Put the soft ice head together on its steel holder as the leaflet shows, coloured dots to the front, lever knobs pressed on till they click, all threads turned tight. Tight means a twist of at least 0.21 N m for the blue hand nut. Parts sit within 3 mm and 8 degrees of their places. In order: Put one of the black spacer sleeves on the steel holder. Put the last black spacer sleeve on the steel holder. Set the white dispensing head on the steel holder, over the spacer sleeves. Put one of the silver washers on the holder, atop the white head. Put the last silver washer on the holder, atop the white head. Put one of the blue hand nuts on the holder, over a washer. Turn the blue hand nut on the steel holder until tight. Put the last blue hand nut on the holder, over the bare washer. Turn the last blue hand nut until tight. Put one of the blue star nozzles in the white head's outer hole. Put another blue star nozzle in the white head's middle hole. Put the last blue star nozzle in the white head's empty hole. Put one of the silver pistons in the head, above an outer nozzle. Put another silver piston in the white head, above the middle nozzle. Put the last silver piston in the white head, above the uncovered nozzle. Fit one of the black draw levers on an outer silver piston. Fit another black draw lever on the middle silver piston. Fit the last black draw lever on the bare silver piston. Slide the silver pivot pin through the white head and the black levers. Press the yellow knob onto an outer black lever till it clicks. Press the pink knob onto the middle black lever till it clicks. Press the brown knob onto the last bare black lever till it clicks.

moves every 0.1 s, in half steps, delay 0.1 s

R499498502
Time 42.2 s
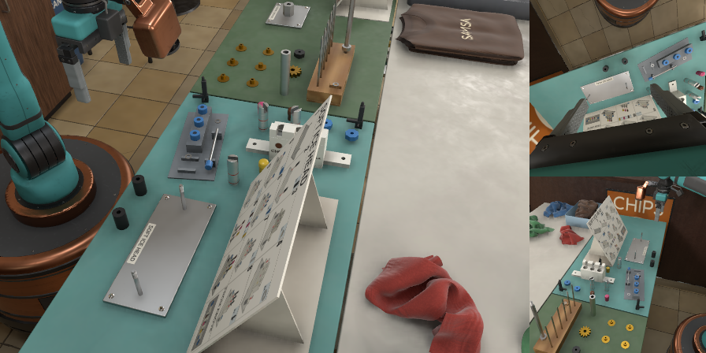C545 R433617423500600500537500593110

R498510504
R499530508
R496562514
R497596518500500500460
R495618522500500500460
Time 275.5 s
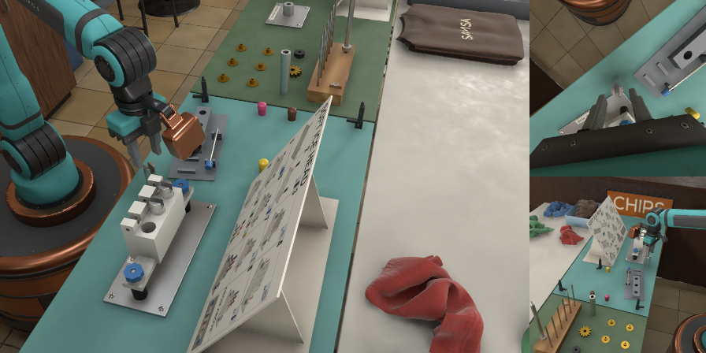C545 R440671434500600500563500578040

hold
R499498502495502496500
R499500502491502490500
R497502501487504484500
R497504501483504480500
R498502499482506477500
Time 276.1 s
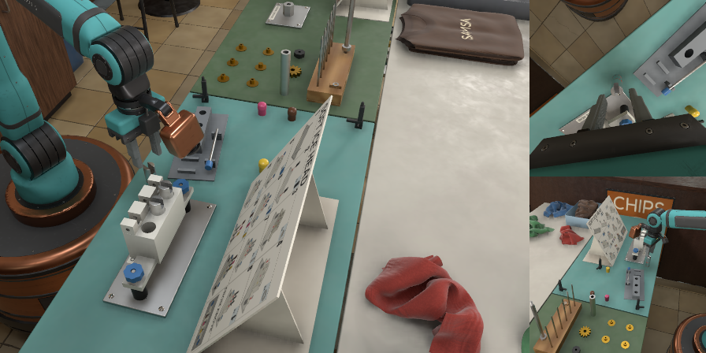C545 R440672434504600496564500577040

R497502501480506476500
R497504501482506477500
R497510501483504480500
R497524501488504486500
R498536499493502491500
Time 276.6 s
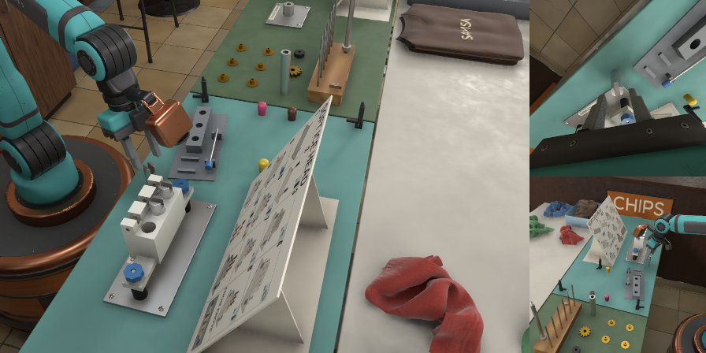C545 R439673434519597483567500574040

R499538502
R500528500
R499514502
hold
R497500501
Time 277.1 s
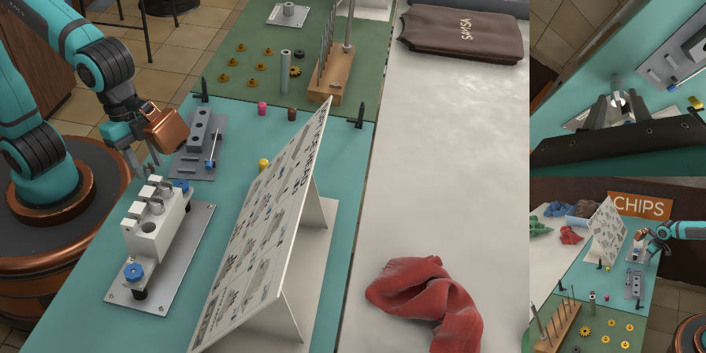C545 R440680434523595480567499574040

hold
hold
R499498502500500500460
hold
hold
hold
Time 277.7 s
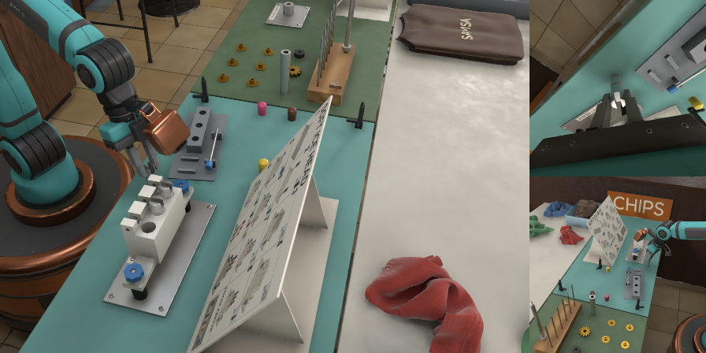C545 R439680434523595480567499574023

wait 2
R497476501
R498452499
R500414489501496503500
R501390477503492508500
R506378455505486513500
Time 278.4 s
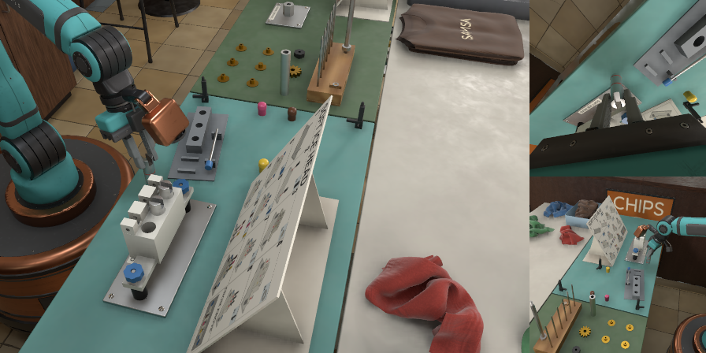C545 R440671433523595480567500575023

R510380437508482517500
R512384425511478515500
R513390419510476513500
R516404407509472510500
R519422395507468505500
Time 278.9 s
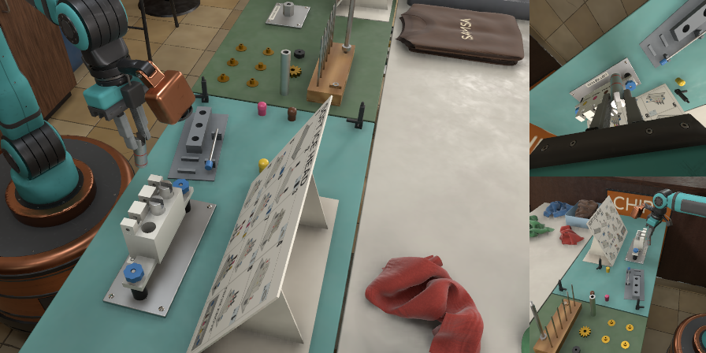C545 R442647419515598489555501584023

R525450380503464497500
R526474372500462489500
R527492375496462483500
R526504387492466479500
R520528417491476481500
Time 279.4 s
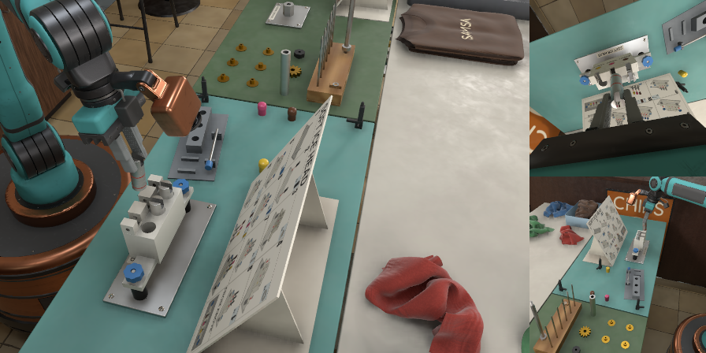C545 R447639393521598496531498595023

R513548449494486484500
R506554476
R501544492
R498524499498498499500
hold
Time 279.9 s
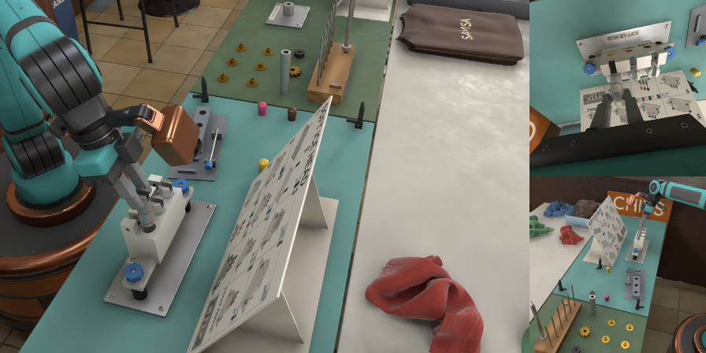C545 R449648384530595495522499597023

R498502504
hold
hold
R499496502
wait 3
R498494504
hold
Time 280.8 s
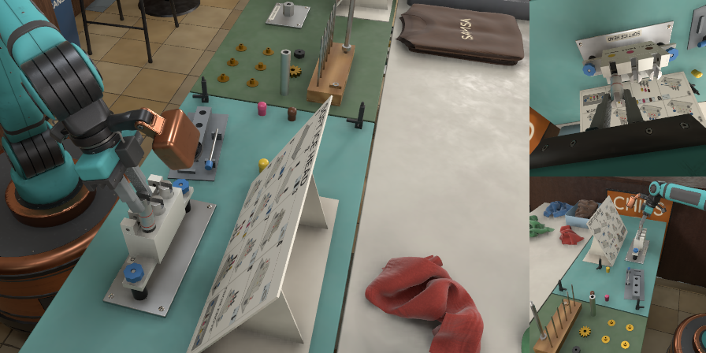C545 R449649384530595494521499598023

hold
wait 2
R499500502500502500500
R498502504
R497504503500504500500
R497504503
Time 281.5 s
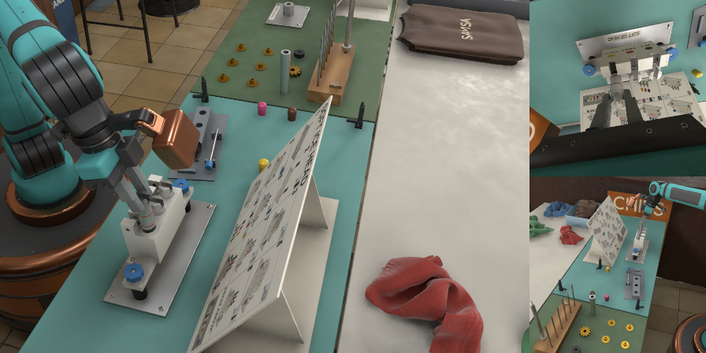C545 R449649384530595494522499597023

R497504503
R499506502
R499506502
R499506502
R498506504
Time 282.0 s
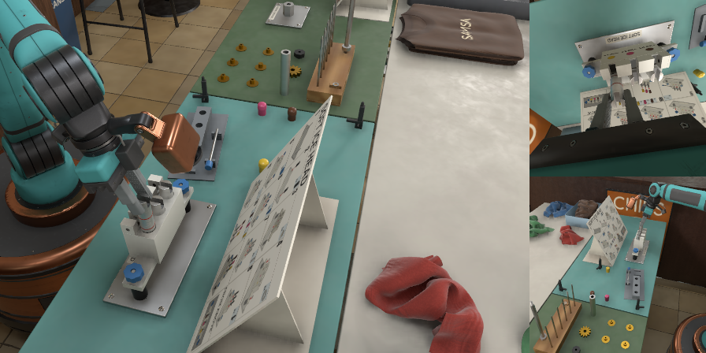C545 R449651384530595494523499597023

R498506504
R498508504
R499510502
R499510502
R499510502
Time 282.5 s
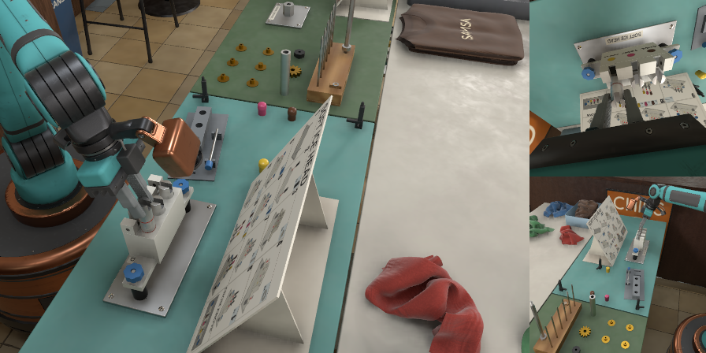C545 R449653384530595494523499597023

R498510504
R498510504
R498510504
R499510502
R499510502
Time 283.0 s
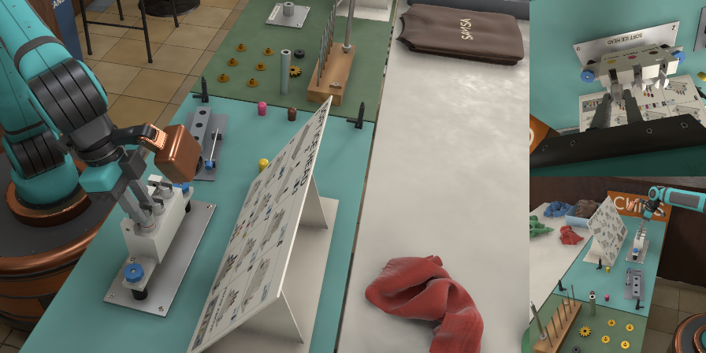C545 R449656384530595494523499597023

R499510502
R498510504
R498510504
R498510504
R499510502
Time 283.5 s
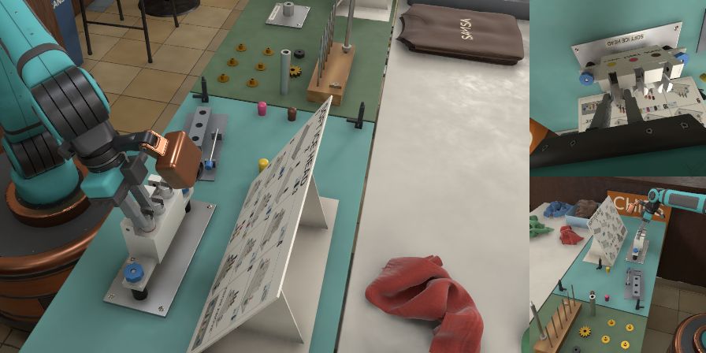C545 R449659384530595494523499597023

R499510502
R499510502
R498510504
R498508504
hold
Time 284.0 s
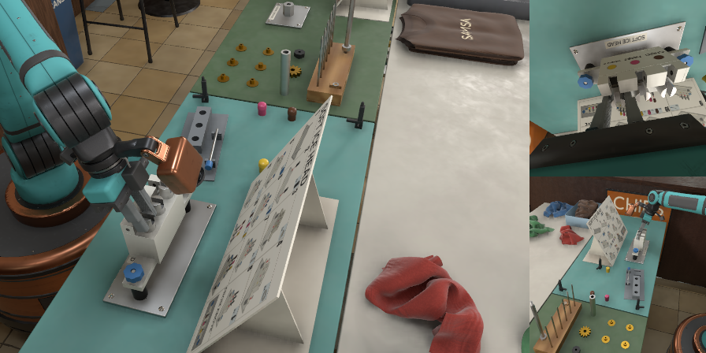C545 R449662384530595494523499597023

hold
R498500504
hold
hold
R499496502
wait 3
R498498504500500500510
R498498504500500500506
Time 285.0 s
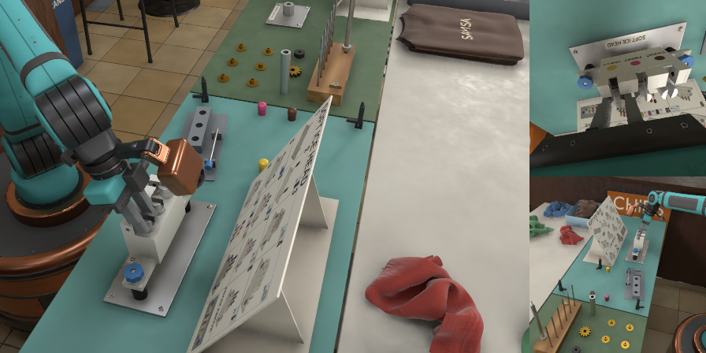C545 R449662384530595494523499597023

hold
hold
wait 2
R499478502
R500458504498498499500
R511438515497492503500
